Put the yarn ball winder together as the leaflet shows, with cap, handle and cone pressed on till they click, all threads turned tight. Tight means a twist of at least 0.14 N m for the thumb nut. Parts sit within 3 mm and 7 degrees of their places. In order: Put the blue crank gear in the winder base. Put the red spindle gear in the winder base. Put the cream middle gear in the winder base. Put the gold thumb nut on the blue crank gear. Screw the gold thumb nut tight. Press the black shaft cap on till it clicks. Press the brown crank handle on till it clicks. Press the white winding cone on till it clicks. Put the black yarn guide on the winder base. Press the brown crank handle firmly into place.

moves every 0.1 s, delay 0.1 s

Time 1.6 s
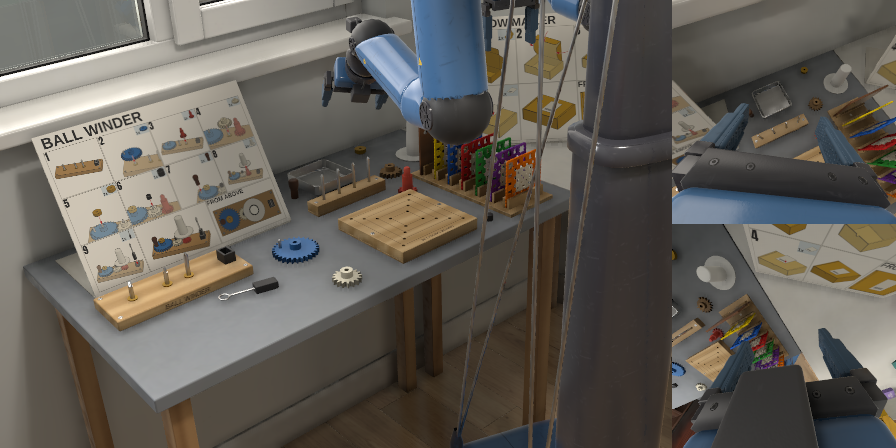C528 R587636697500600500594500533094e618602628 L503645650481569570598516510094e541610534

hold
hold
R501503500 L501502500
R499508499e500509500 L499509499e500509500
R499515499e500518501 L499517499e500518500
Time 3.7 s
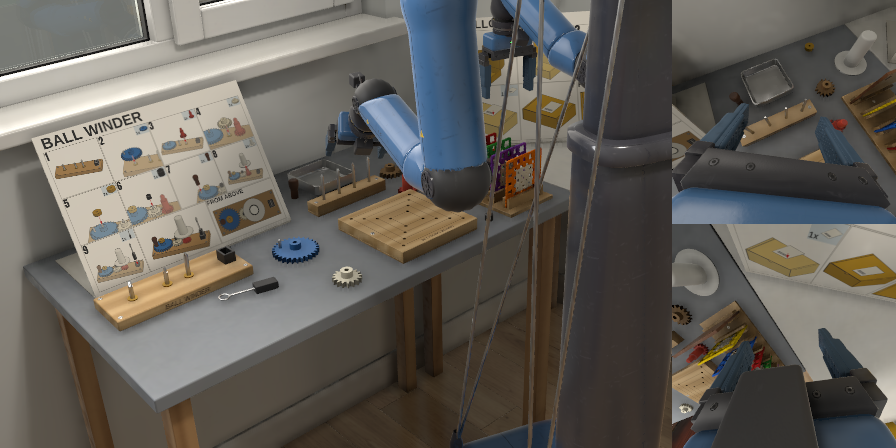C528 R587662697500600500594500533094e618628628 L503671650481568570598516510094e541636533

L496502494494510512460
L494503491491515518460
L493504489488520523500
L492504487486524526460
L491504486484526527460
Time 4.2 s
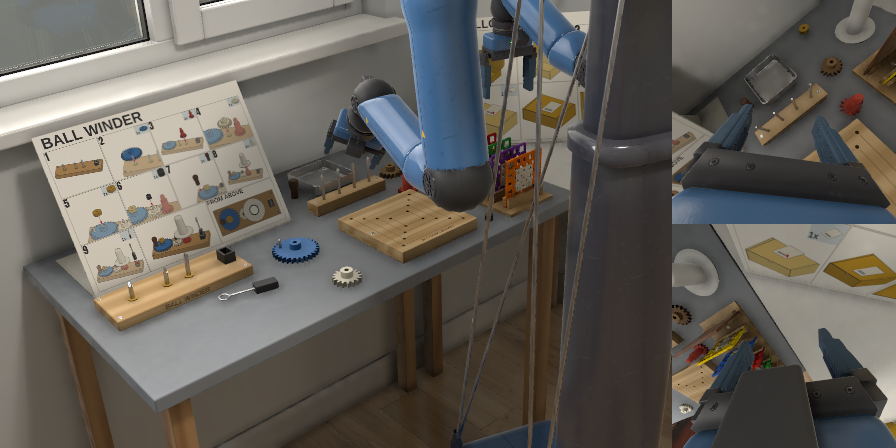C528 R587662697500600500594500533094e618628628 L501672647478572566590542485077e541636533

L490505486483527527500
L490505486483527526500
L491505486482528526500
L491504486481529525500
L491504486481529524500
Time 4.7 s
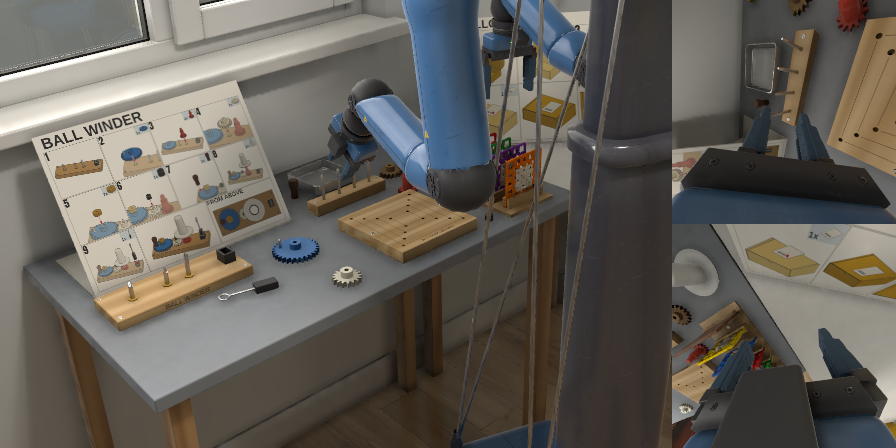C528 R587662697500600500594500533094e618628628 L495675639471577556538563433037e542635532

L491504486480529523500
L491505485479529522500
L491504486479530520500
L491504486479531519500
L491504486479531519500
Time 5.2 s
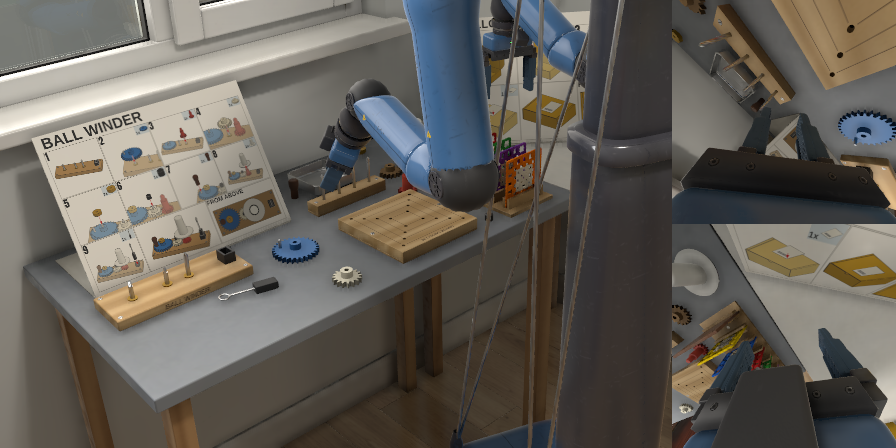C528 R587662697500600500594500533094e618628628 L490677631464582545468534412037e543635532

L491505485478531518500
L491504485477531516500
L491504486477531515500
L491504486476531515500
L491504485476532514500
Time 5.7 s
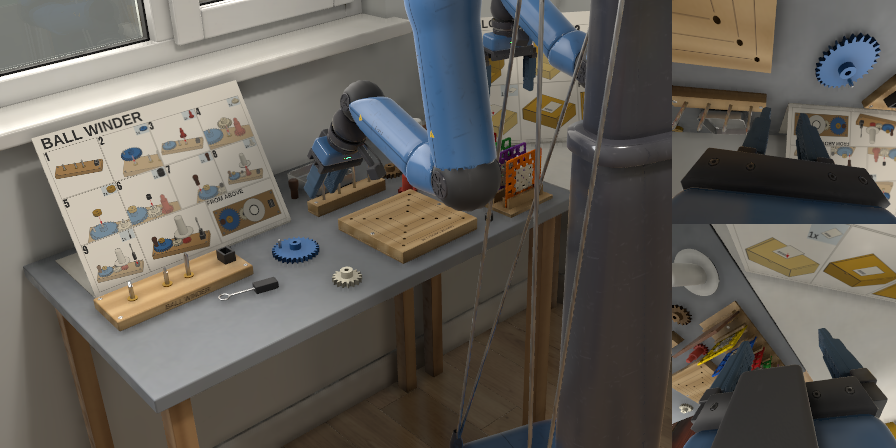C528 R587662697500600500594500533094e618628628 L485679623459585533419483444037e544635533

L491504485476532512500
L491504485476532511500
L491504486475533510500
L491504486474533509500
L491503486475532508500
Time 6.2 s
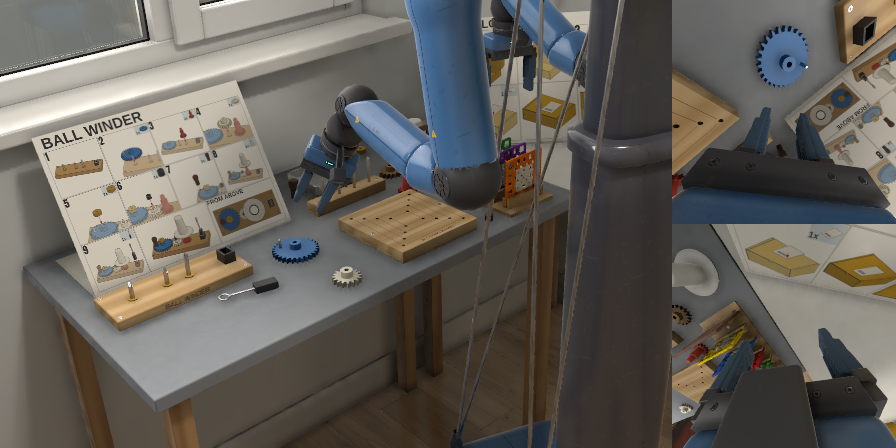C528 R587662697500600500594500533094e618628628 L479682615455587520414452515037e545636534

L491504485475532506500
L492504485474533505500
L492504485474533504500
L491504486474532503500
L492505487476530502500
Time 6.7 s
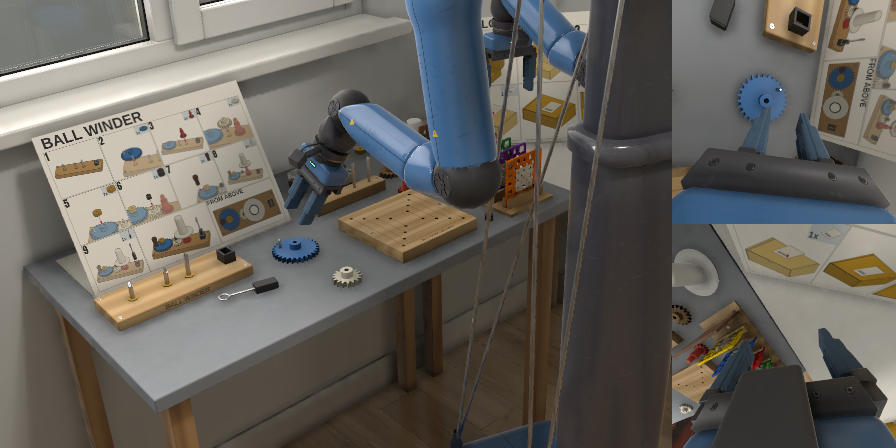C528 R587662697500600500594500533094e618628628 L474684607452588507452467581037e545636536

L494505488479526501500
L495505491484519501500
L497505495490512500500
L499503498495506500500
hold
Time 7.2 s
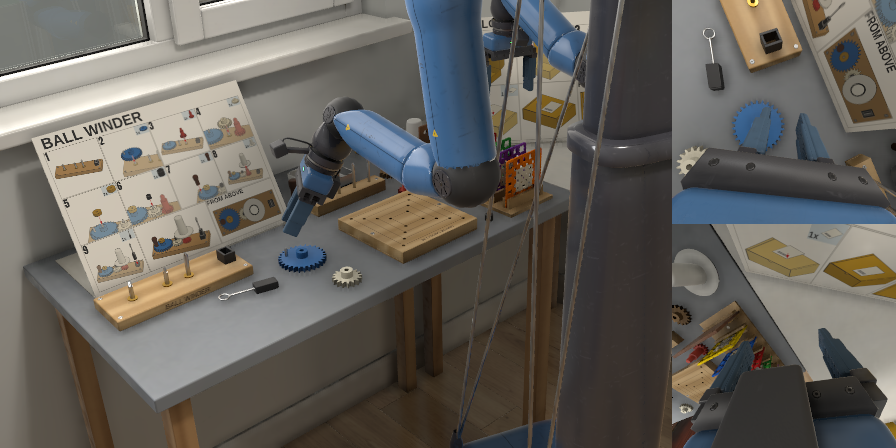C528 R587662697500600500594500533094e618628628 L471687602450587497492499600037e545636537

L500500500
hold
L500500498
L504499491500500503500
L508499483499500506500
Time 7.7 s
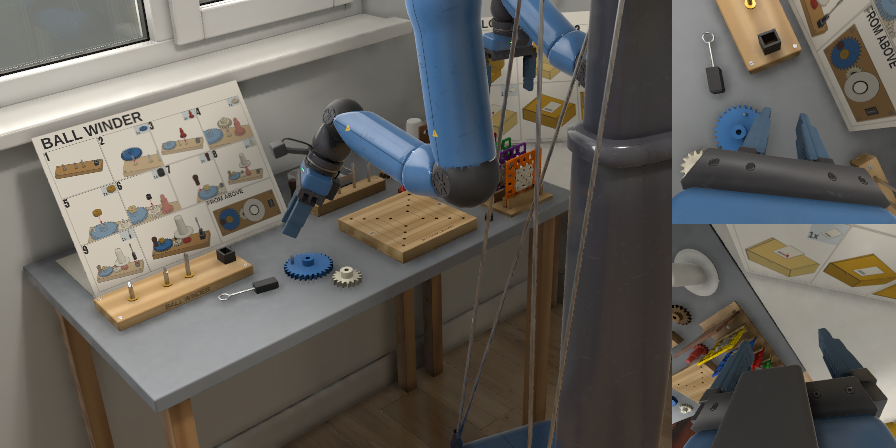C528 R587662697500600500594500533094e618628628 L471687602450587497493500600037e545636537

L513499474499499508500
L515499470500499509500
L512499474500500508500
L509499482500500506500
L504499491500500504500
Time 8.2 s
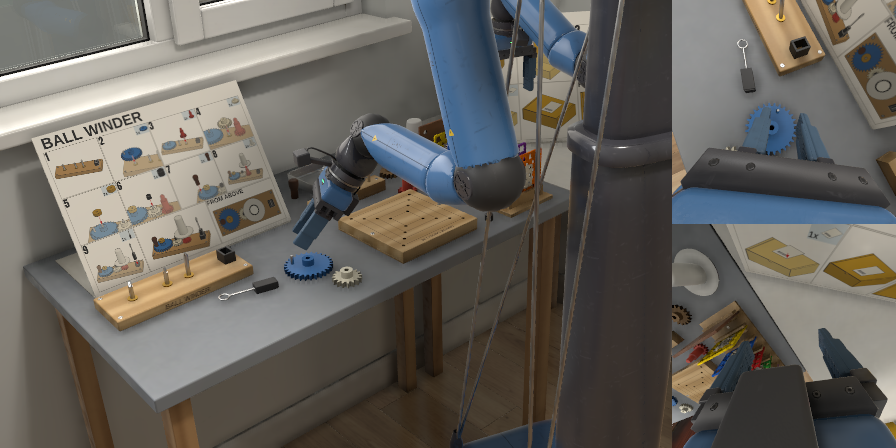C528 R587662697500600500594500533094e618628628 L477687589439579496493500600037e551631522

L501500497
hold
hold
L500509500
L500518500499499500500
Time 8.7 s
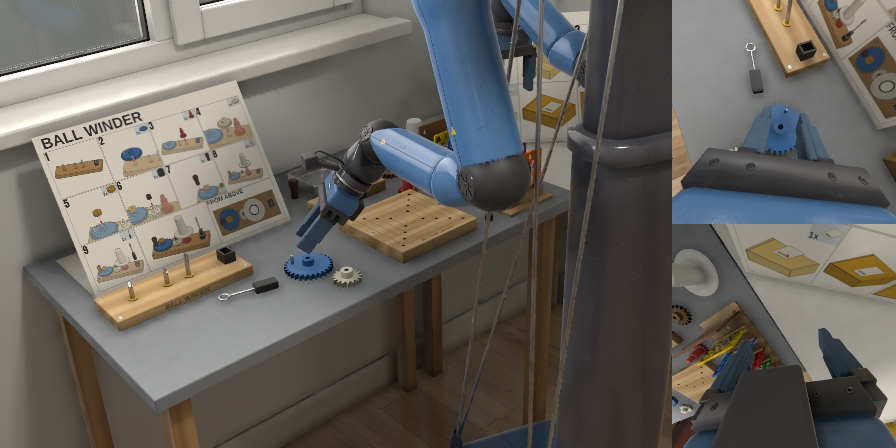C528 R587662697500600500594500533094e618628628 L478687586436577496493499600037e552629518

L500519500
L500515501
L500509500
hold
hold
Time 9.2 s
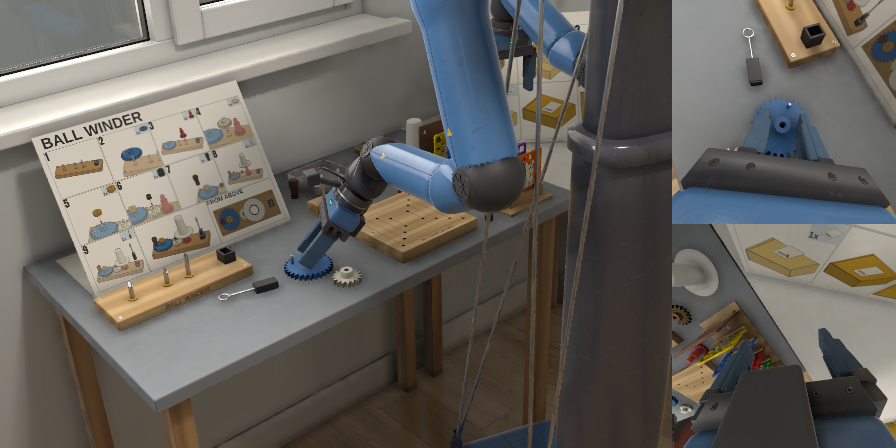C528 R587662697500600500594500533094e618628628 L478695586436576495492500600037e550630520

hold
hold
L500500500500500499463
hold
hold
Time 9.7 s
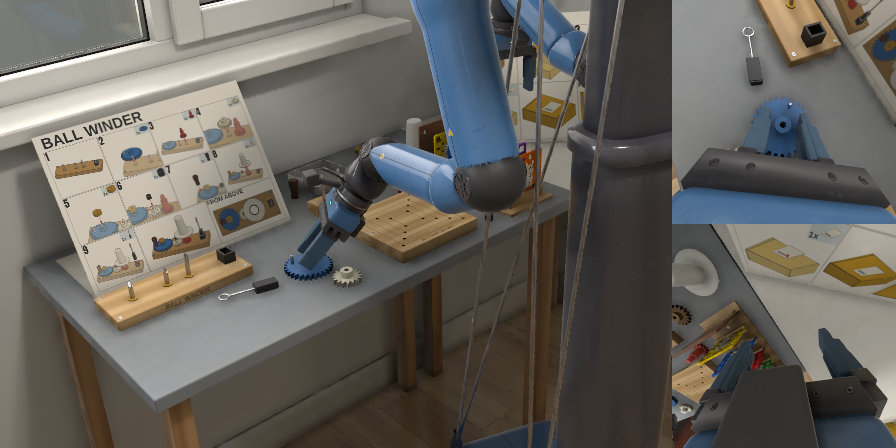C528 R587662697500600500594500533094e618628628 L478695586436577495492500600037e551630520

hold
hold
hold
hold
hold
L500498500
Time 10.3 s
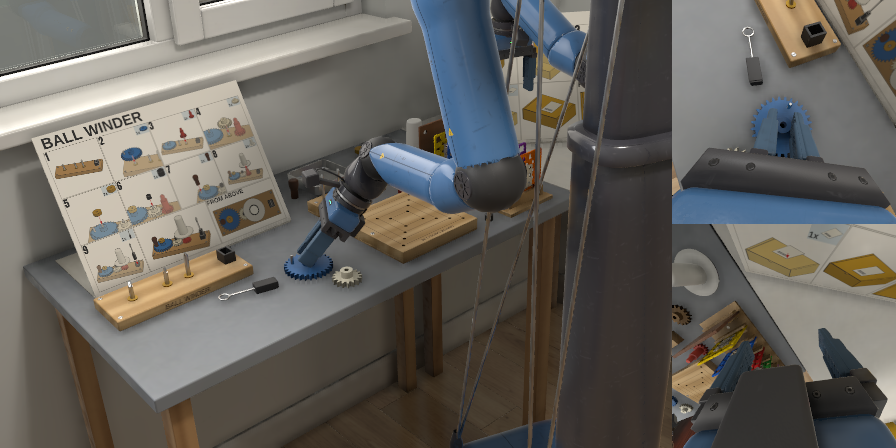C528 R587662697500600500594500533094e618628628 L478695586436577495492500600021e551630520

L500491499
L496482499500497500500
L483478498500492500500
L468478496500487500500
L459478495500483500500
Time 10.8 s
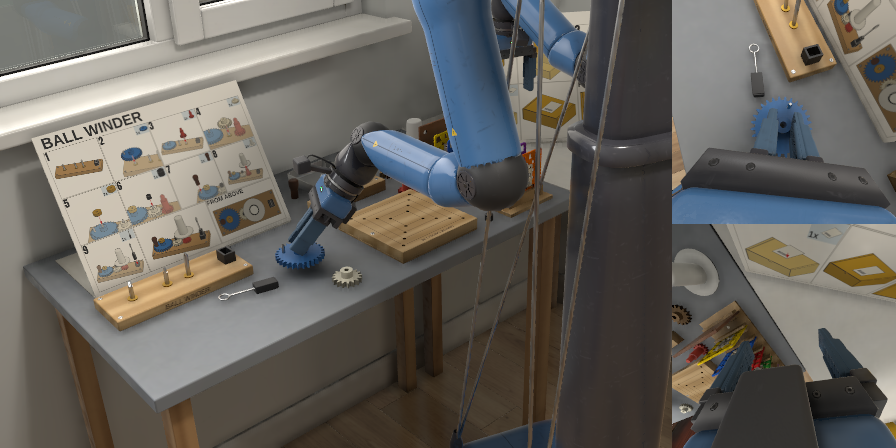C528 R587662697500600500594500533094e618628628 L473688585437577490484500599020e552631523

L456477495500482500500
L455476495499482500500
L455476495499482501500
L455476495499482501500
L455476495500482500500
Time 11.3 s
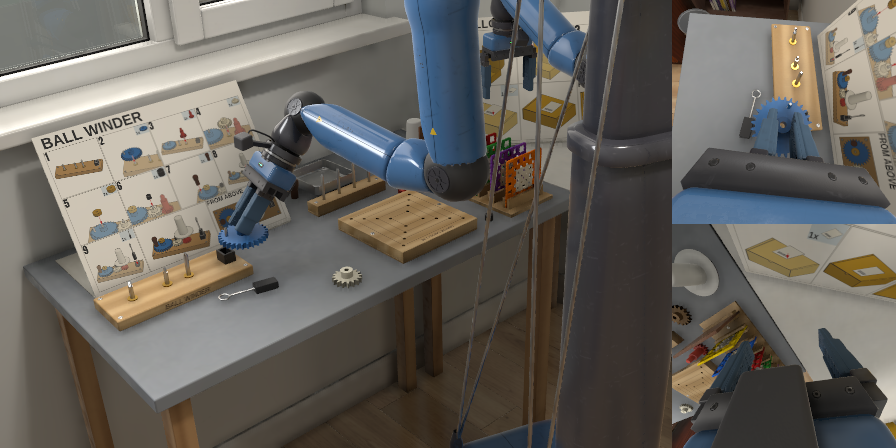C528 R587662697500600500594500533094e618628628 L448675583444577469452500588020e542638546

L455478494500482500500
L454482491500483501500
L455491483500486500500
L458502476500490500500
L463513471500494501500
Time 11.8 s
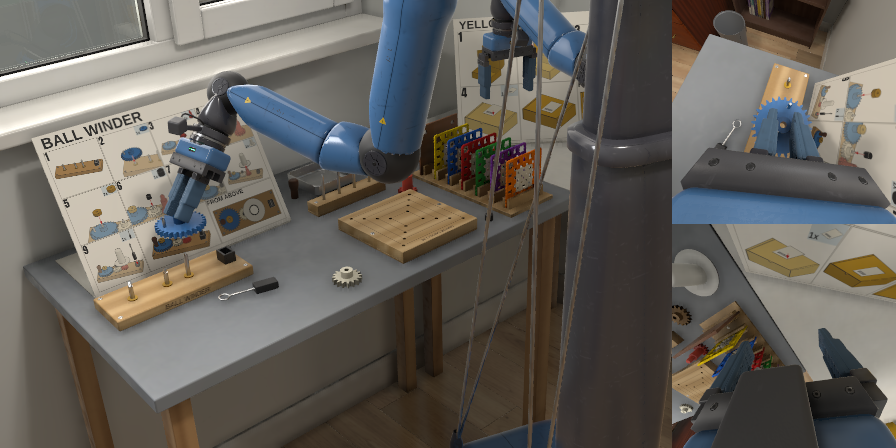C528 R587662697500600500594500533094e618628628 L423667577457577454428501569020e518637564

L468520468
L474522469
L478521473
L484516479
L489511486
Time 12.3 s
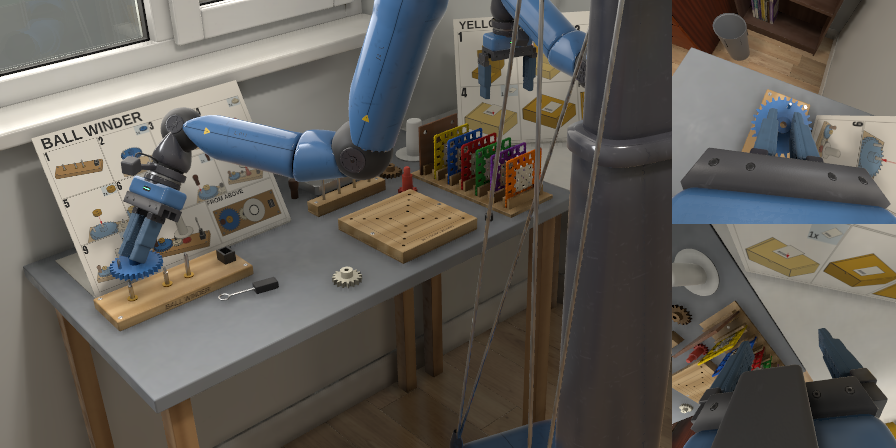C528 R587662697500600500594500533094e618628628 L407678561458577452425500566020e507634563

L495506494
hold
L501499500499500500500
hold
hold
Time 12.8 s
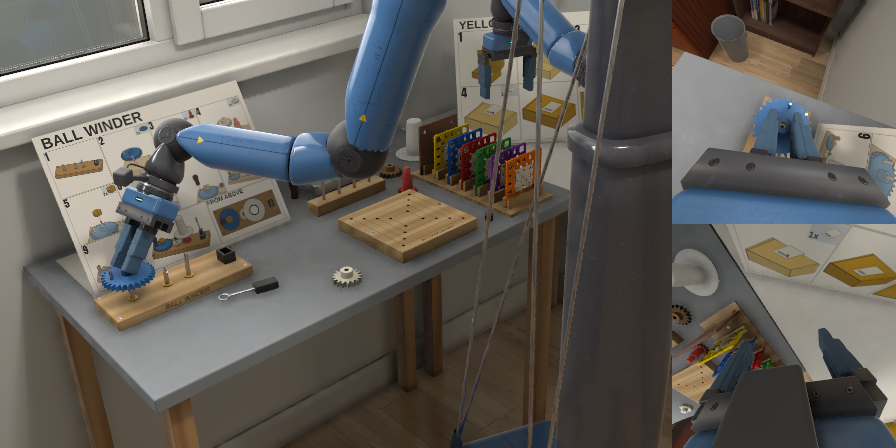C528 R587662697500600500594500533094e618628628 L404680559458577452425501566020e505634563

L500500500
L500501500
L500502500
L501504500
L501504500501500501500
L500504500
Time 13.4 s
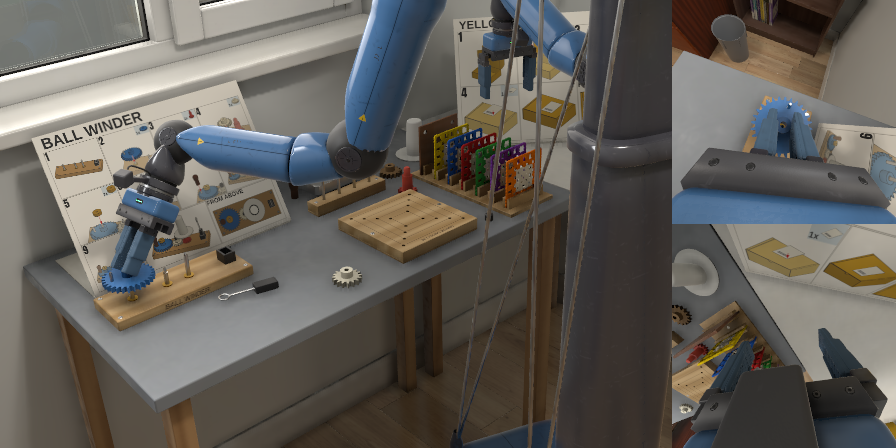C528 R587662697500600500594500533094e618628628 L404681559458577452425501566020e505634563

L500504500500500500500
L500505500
L500504500
L500503500
L500503500
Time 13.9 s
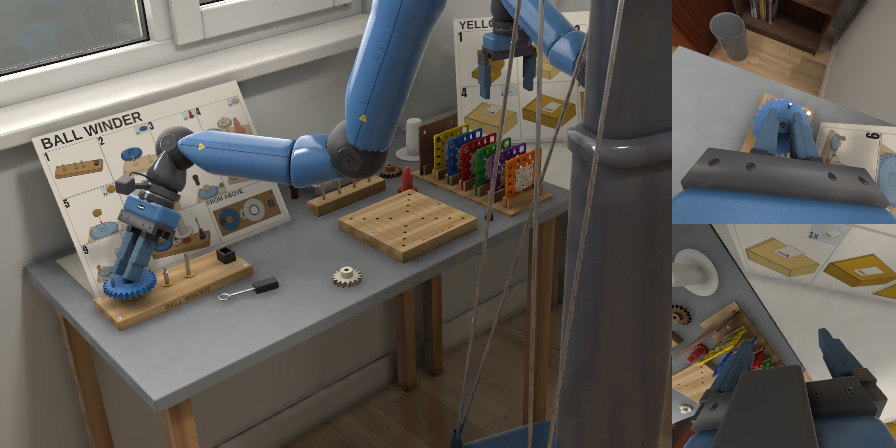C528 R587662697500600500594500533094e618628628 L404684559457577452425500566020e505634563

L500503500
L501504500
L500506500
L500507500
L500501500
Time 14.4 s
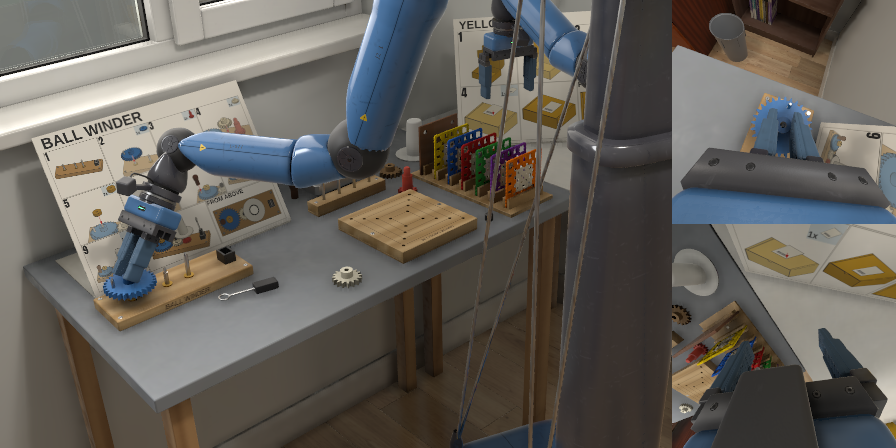C528 R588662697500600500594500533094e618628628 L404684559457576452425500566020e505634563

hold
L499501499500500500500
hold
L500499500
hold
